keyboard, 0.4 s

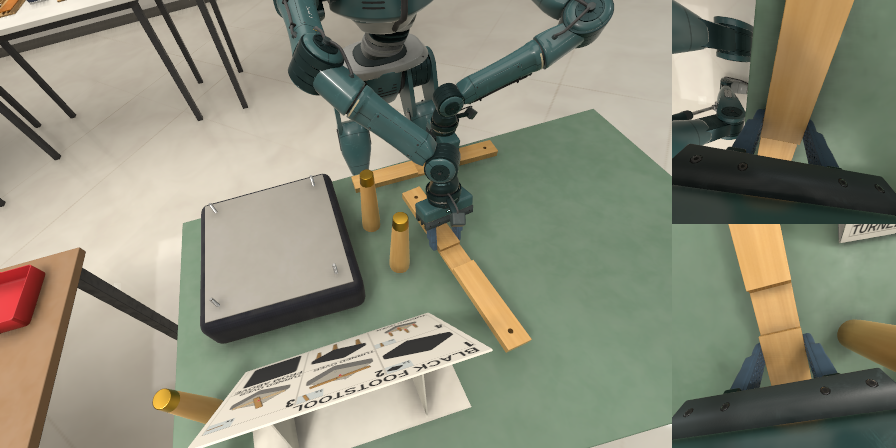R 155 690 413, 9 97 -24, -93 0 -36, 50. L 195 738 707, 0 100 0, 22 0 -98, 50. Base. Camera 752, -12 81 57, 99 14 0

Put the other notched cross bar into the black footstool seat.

R> r94 x10 L> x10
